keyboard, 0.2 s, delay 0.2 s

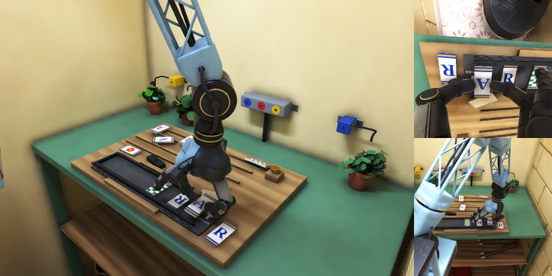R -13 455 565, -9 99 8, -76 -12 63, 27, tips 0 -27 158, 30 112 166, 0 23 161, -30 112 167. Camera 1330, 0 45 89, 100 -1 0

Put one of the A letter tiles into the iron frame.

> a1 f4 s1 k1 j1 x15 index 0 1 0 ring 0 1 -1
